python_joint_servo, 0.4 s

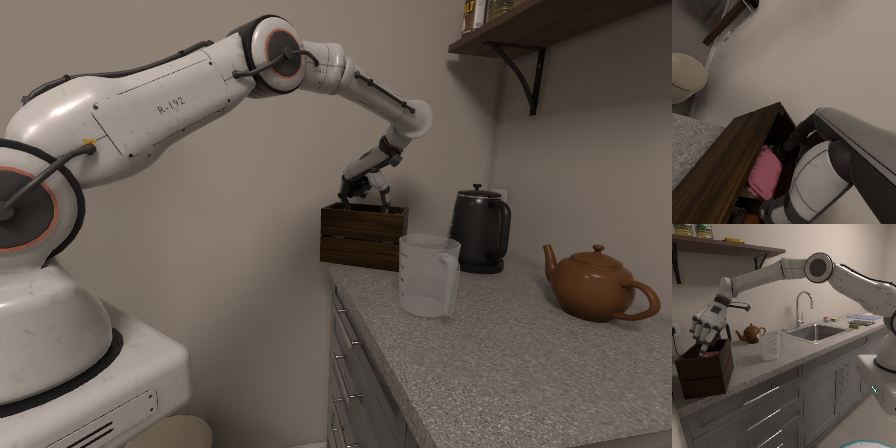R joints 11 51 50 18 91 -159, 827 7 160, 44 8 -90, -20 98 -1, 63, tips 21 9 177, 21 123 178, 9 62 105, -14 58 93, -30 56 84. Torso joints 580. Camera -22 -443 310, 82 53 -21, 55 -83 3
arm.servo_j([0.198, 0.896, 0.875, 0.314, 1.582, -2.778])
arm.gripper.move(0.063)
arm.move_thumb(0.021, 0.009, 0.177)
arm.move_index(0.021, 0.123, 0.178)
arm.move_middle(0.009, 0.062, 0.105)
arm.move_ring(-0.014, 0.058, 0.093)
arm.move_little(-0.030, 0.056, 0.084)
torso.move(0.580)

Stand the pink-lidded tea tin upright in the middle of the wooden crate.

arm.servo_j([0.199, 0.720, 1.010, 0.290, 1.624, -2.763])
arm.gripper.move(0.076)
arm.move_thumb(0.021, 0.000, 0.177)
arm.move_index(0.021, 0.133, 0.178)
arm.move_ring(-0.014, 0.057, 0.094)
arm.move_little(-0.030, 0.056, 0.085)
